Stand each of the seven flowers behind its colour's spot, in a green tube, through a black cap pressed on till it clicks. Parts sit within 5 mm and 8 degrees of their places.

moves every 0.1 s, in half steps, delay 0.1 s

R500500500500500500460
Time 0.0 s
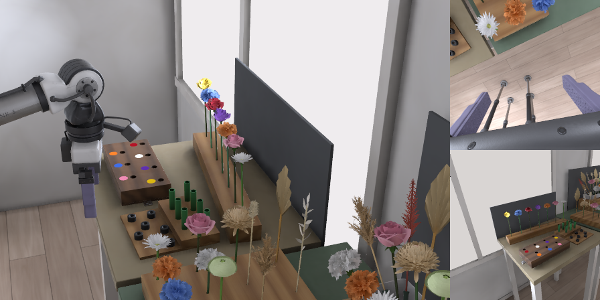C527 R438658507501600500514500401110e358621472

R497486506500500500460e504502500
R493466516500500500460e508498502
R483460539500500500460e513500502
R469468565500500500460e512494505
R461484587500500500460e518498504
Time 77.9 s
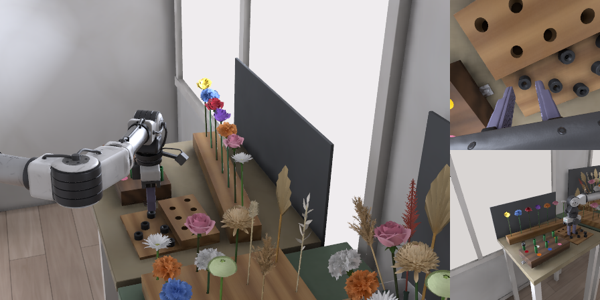C527 R453723607500600500515500401032e429656520

hold
R500512500
R498526501502502499500
R498534501
R500530500
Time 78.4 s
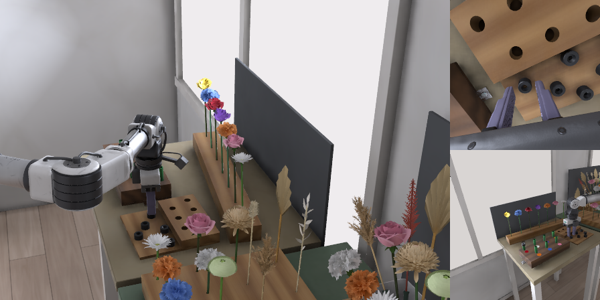C527 R453727607501600501515500401032e429658520

R500520500
R500512500
R500506500
R500502500
hold
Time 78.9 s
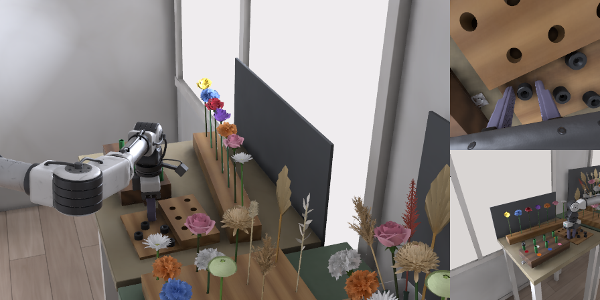C527 R453731607501600501515501401032e429661520

R500500500500500500468
hold
R500500500
hold
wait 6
R499474503
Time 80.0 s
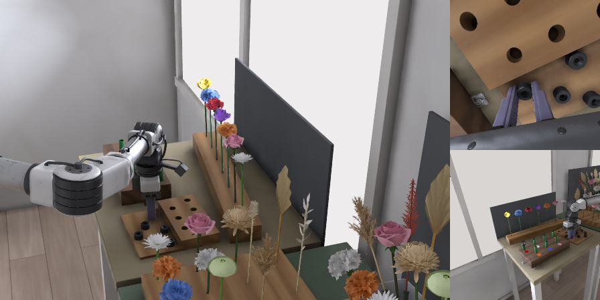C527 R453731607501600501514501401021e429661520

R500448509
R497434531501500497500e508460523
R492438559500500496500e516458550
R486446587501500493500e522466577
R483456603501500490500e521476589
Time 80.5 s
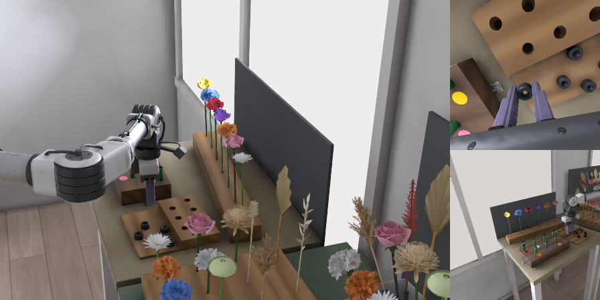C527 R452719613502600501514501401021e430654525

R477464608501500490500e518476595
R471470609501500490500
R466476608503498489500
R461478608503498489500e502486599
R456480606503500489500e496482600
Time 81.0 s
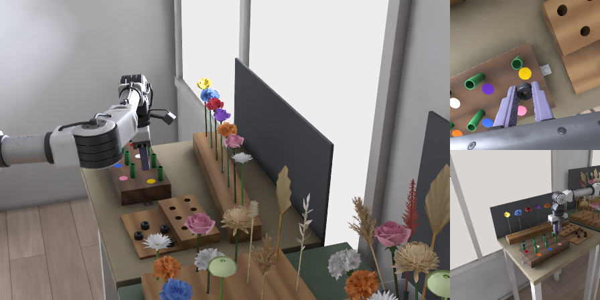C527 R446710640511599502515500401021e434649549

R450482605503500489500e490482602
R446484601502500487500e484486600
R444488597500500488500e478490601
R439494593501500490500e473492597
R442500585502500492500e472498586
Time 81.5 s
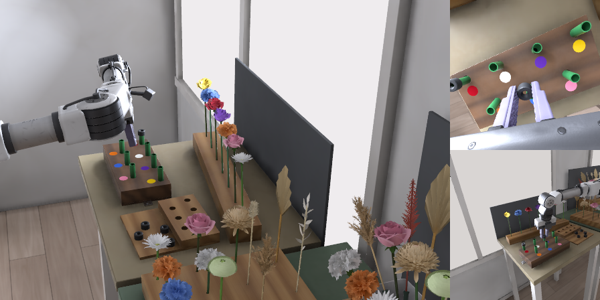C527 R433705667520598503515500401021e431645576

R453510565502500492500e477504565
R469518540e484506541
R485516518e493508520
hold
hold
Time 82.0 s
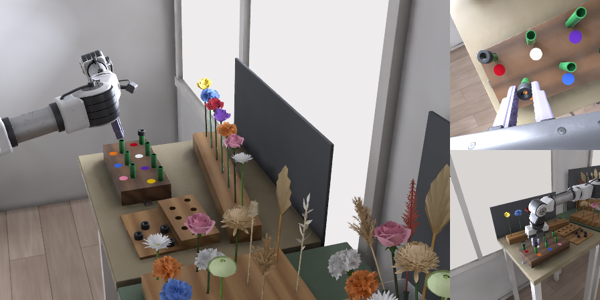C527 R422708681525597504515500401021e426646591

hold
R500510500
R500520500502498499500
R503518501
R505510502
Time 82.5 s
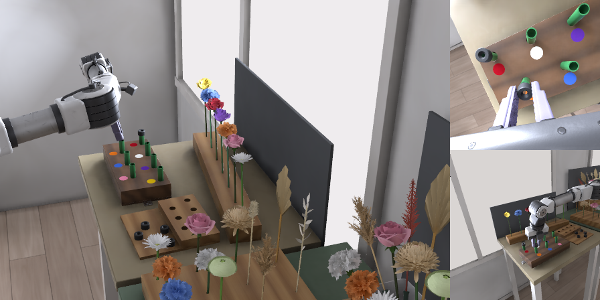C527 R422710681525597504515501401021e426647591

R507504501
R507504501
R510502501
R508500502499500503500
R503502501497500515500
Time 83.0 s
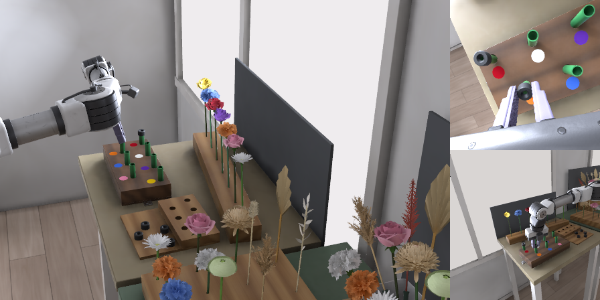C527 R424711681525597505516501401021e426648590

R500504500497500527500
R497506499495500532500e502522504
R495506498495500532500
R496504500496500523500
hold
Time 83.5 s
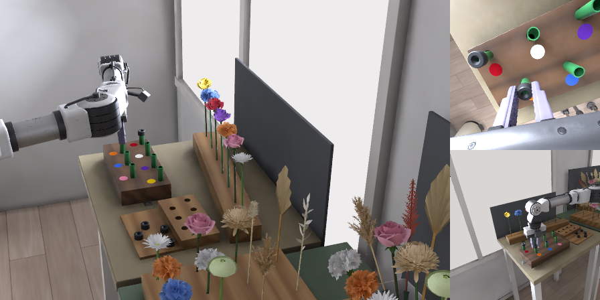C527 R424712681504600501516501401021e427653591

hold
hold
R498508501
R500518500
R500524500
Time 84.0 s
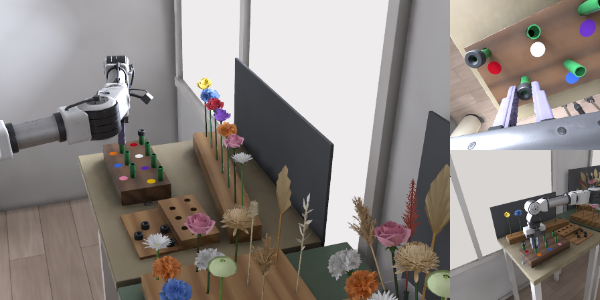C527 R423713681500600501516501401021e427654591

R502528499
R502530499
R502528499
R502518499
R502506499
R502494499e499490503
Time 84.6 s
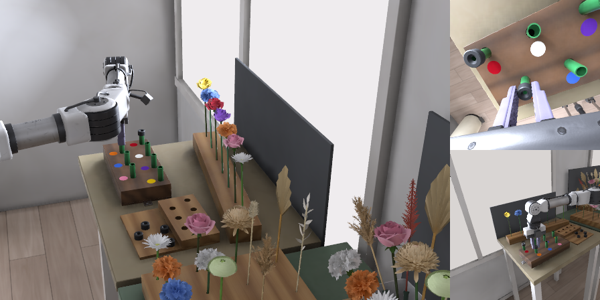C527 R423713681500600501516501401021e427655591

R502482499e499484498
R500478500
R500484500
hold
R500498500
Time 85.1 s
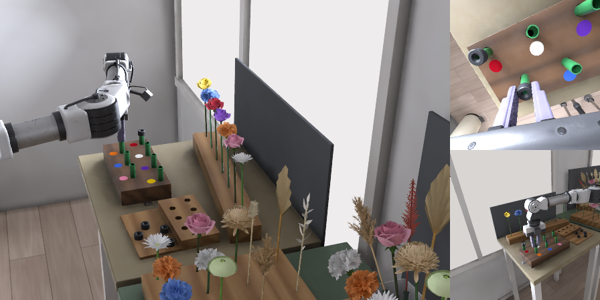C527 R423710681500600501516501401021e427653591

hold
hold
hold
R498508501502500504500
R498516501503500505500
R500520500
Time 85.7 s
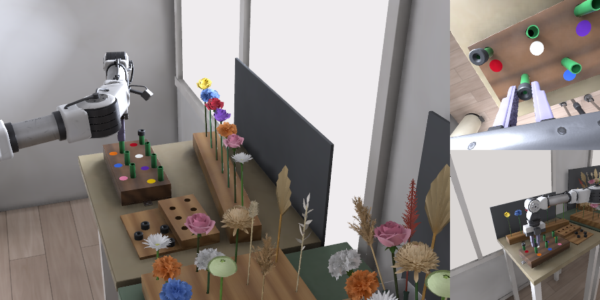C527 R423710681499600501516501401021e427653591

R500516500501500502511e502504499
Re501500502
R498502501501500502500
hold
hold
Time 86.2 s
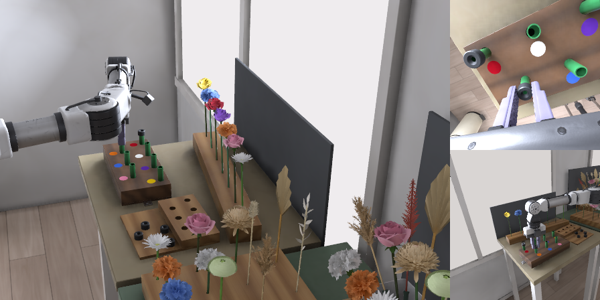C527 R423713681498600502515502401021e427654590

hold
hold
hold
hold
hold
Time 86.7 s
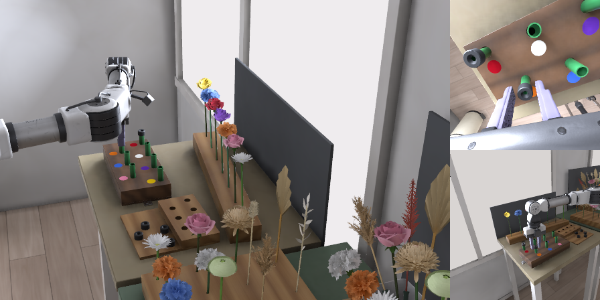C527 R423713681497600502515503401032e427654590

hold
hold
R502480492
R506462481498502501500
R516460455e515476460
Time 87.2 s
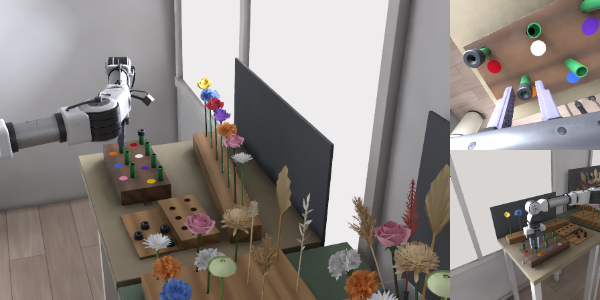C527 R423712681497600502516503401032e428654589

R524474427e523480430
R531486403499500498500e528486405
R532490393e525492392
R533496390e519496394
R534500392e513500390
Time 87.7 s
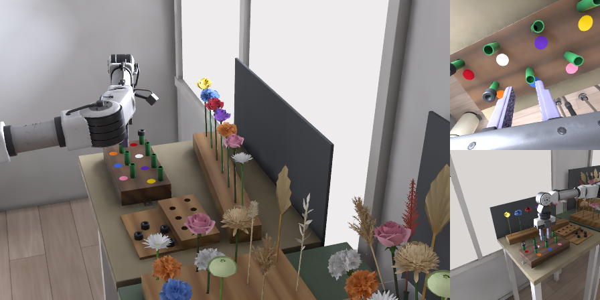C527 R429706662498600502515502401032e433650571

R533504390e506502394
R533506390499500498500e499504395
R533508390e492502395
R534508392e486502396
R533510390497500499500e481506399
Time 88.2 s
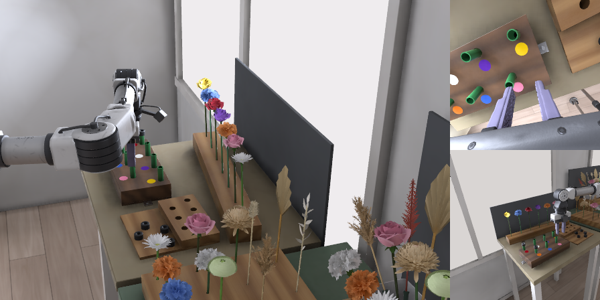C527 R438706634499600502515502401032e434650543

R534514392e476508402
R534522392e469508403
R533532395
R529544404
R525552420499500498500
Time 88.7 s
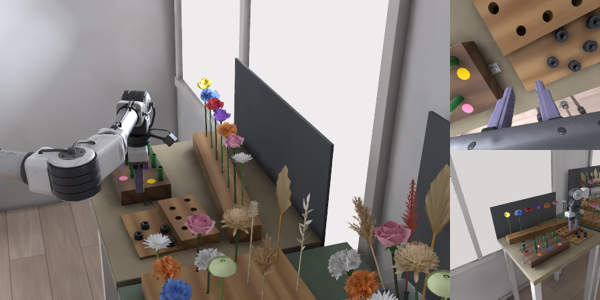C527 R447711606500600501515501401032e427653517

R515554448
R508548473e492516482
R504530491
hold
hold
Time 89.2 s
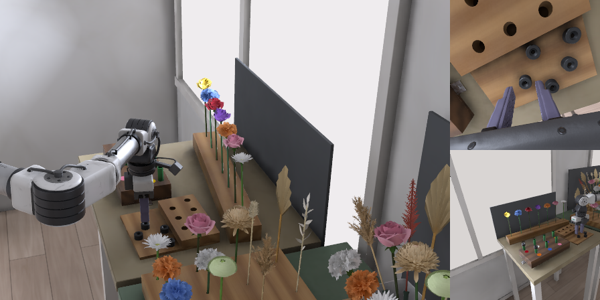C527 R450723593501600500515500401032e423658508

hold
R498514501
R498526501
R500534500
R502530499
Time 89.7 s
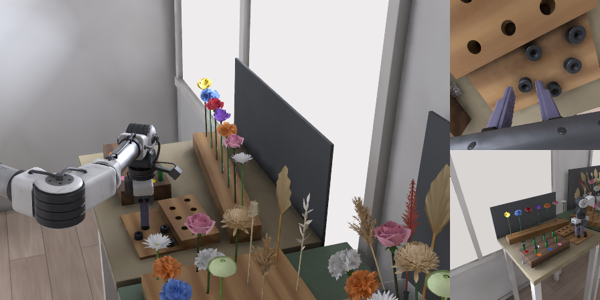C527 R450726594500600500515500401032e423660508

R500522500
R500512500
hold
hold
R500500500500500500468
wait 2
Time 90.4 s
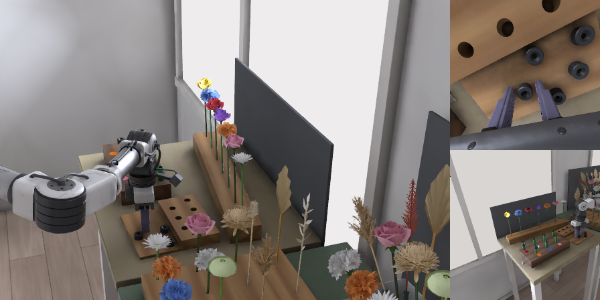C527 R450731593501600500515500401032e423663508

hold
hold
hold
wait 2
R499476503
R498452513
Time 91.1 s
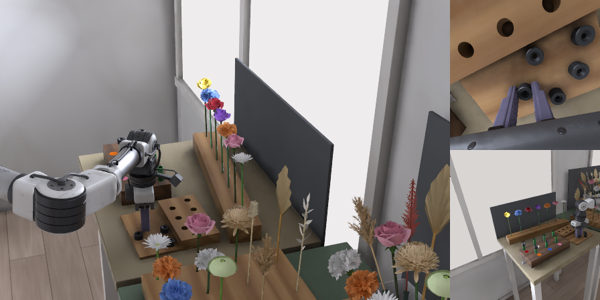C527 R450731593501600500515500401021e423663508

R495442541501500497500e518466529
R493450570502500495500e529468557
R491458596500500491500e537472580
R490464606501500490500e537478592
R489466613501500490500e533480598
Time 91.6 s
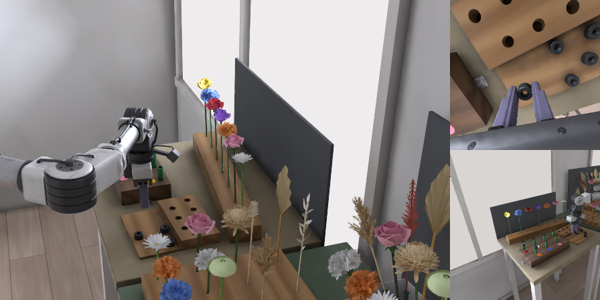C527 R449719606504600501515500401021e428656518

R489470613503500489500e527482599
R488472614503500489500e521482600
R490474615503500489500
R490476615501500490500
R490478615501500490500e502484611
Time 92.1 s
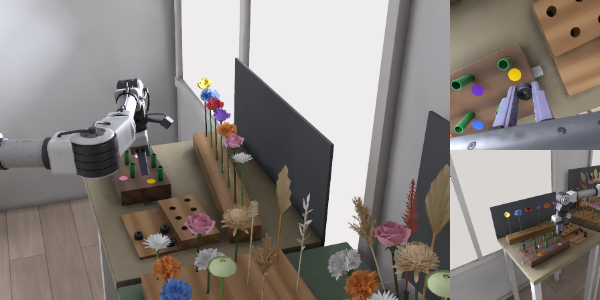C527 R446711636513599502515500401021e434651544

R488480616503500489500e495482610
R488480616503500489500e487484610
R488486611503500489500
R491494603503498489500
R493508579502498492500
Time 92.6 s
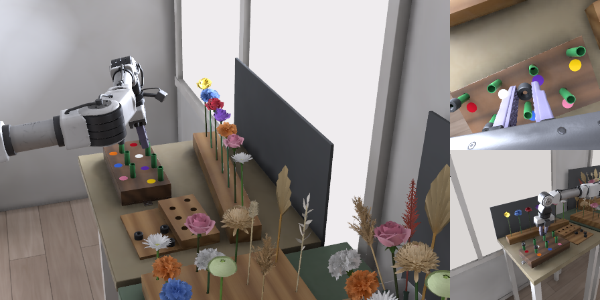C527 R443706665521598503514500401021e432648573

R497516552502500495500
R499514523
R499506507
hold
hold
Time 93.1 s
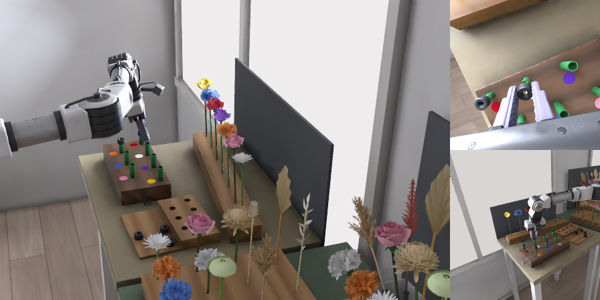C527 R442708677525597504515501401021e429650585

R499512498e500496500
R501520497e501504502
R502518499e501508502
R504510500e501506497
R508504502
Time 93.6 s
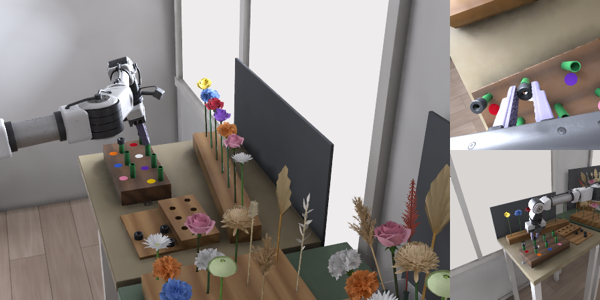C527 R442711677525597504515501401021e429651585

R510502501
R508502502
R507502501498498501500
R503502501498498513500
R500504500497500527500
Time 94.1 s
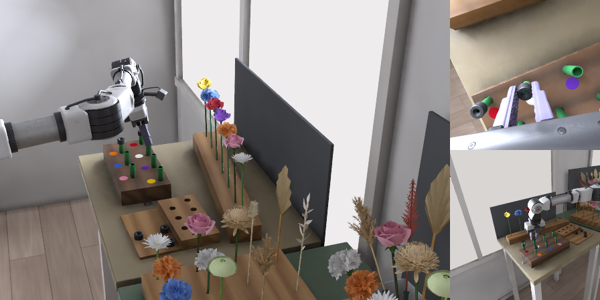C527 R444711677524597504516500401021e429651585

R496506500496500534500
R493508499495500532500
R494504501496500523500
R497502499
hold
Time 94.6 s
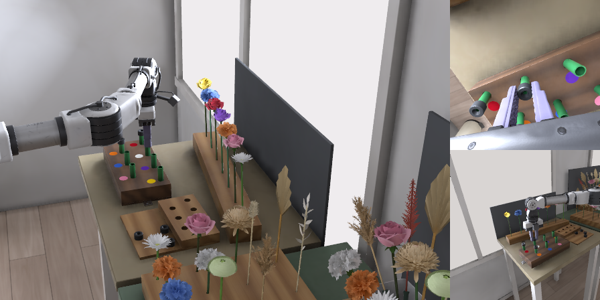C527 R443713677499600501515501401021e428656588

hold
R502508499
R500518500
R500524500e501504502
R500530500
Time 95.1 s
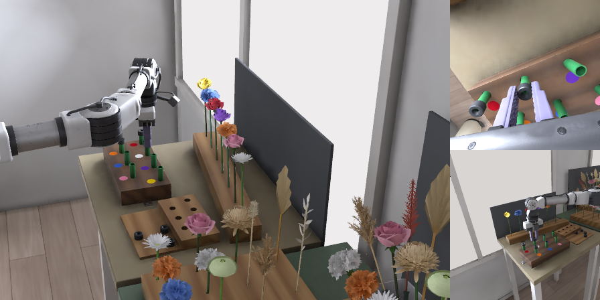C527 R443713677500600501515501401021e428657588

R500530500
R500528500
R502518499
R500506500
R500494500
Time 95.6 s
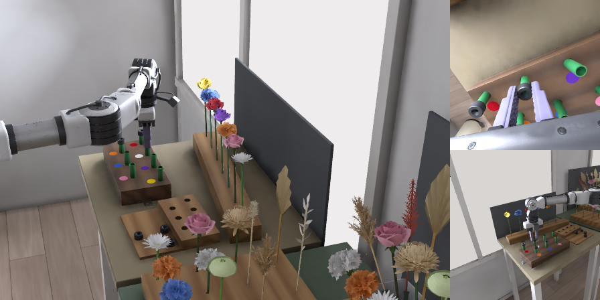C527 R443713677500600501515501401021e428656588

R500482500
R500478500
R500484500
R500494500
hold
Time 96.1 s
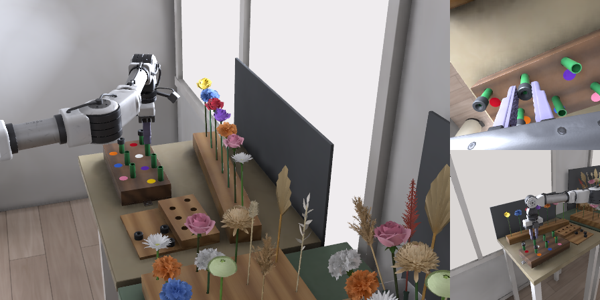C527 R443710677500600501515501401021e428655588

hold
R500508500501500502500
R498516501503500505500
R500520500
R500516500500500504511
hold
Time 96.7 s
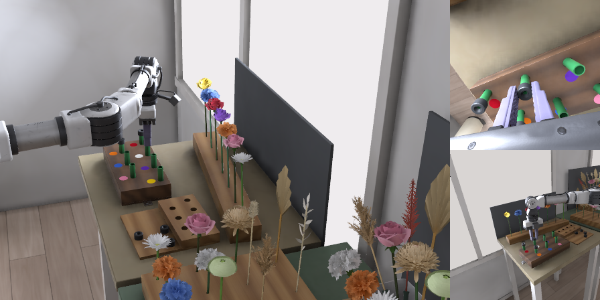C527 R443712677498600502515502401021e428656588

hold
R498500501500500500500
hold
hold
hold
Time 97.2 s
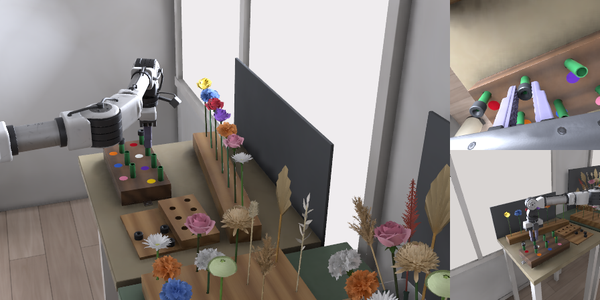C527 R443713677497600502515502401021e428657588

hold
hold
hold
hold
hold
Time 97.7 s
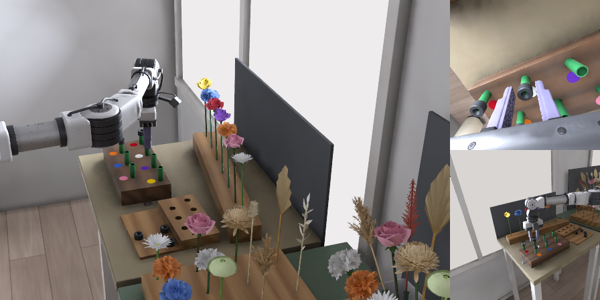C527 R443713677497600502515502401032e428657588

hold
hold
hold
hold
hold
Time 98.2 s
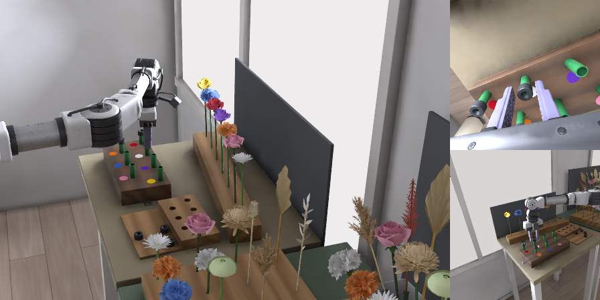C527 R443713677497600502515502401032e428657588

hold
hold
hold
hold
hold
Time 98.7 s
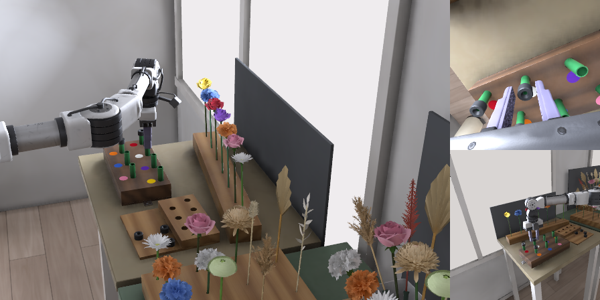C527 R443713677497600502515502401032e428657588

hold
R499478494
R499458485e506476481
R502454458e514470456
R505468431
R507486405500500500500
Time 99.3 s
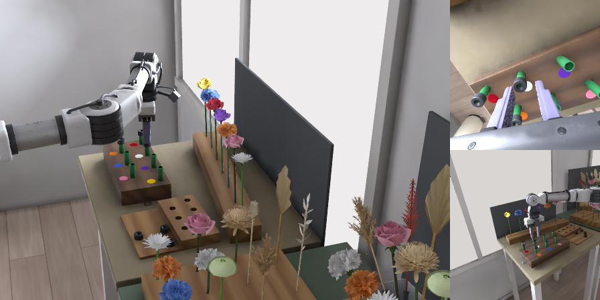C527 R443707674497600502515502401032e430653584

R505498392
R505510385e518502383
R505516385
R505520385497500499500
R505522385e496514393
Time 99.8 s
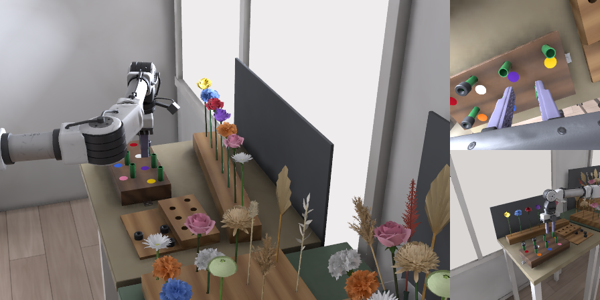C527 R444707647498600502515503401032e435653556

R506522387e489510392
R506524387e481508392
R505526388e475512393
R505526388499500498500e468512397
R505526388e462512398
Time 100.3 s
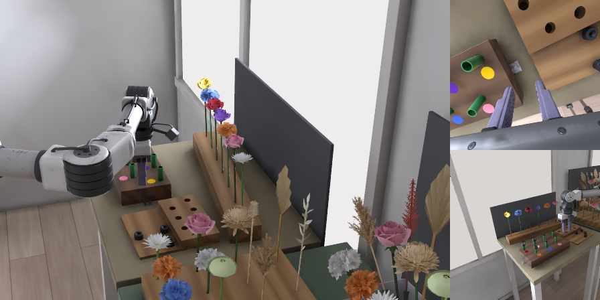C527 R446713618499600501515502401032e431657528

R506528387e458512402
R505528390
R505530397497500499500
R504528420
R504524445
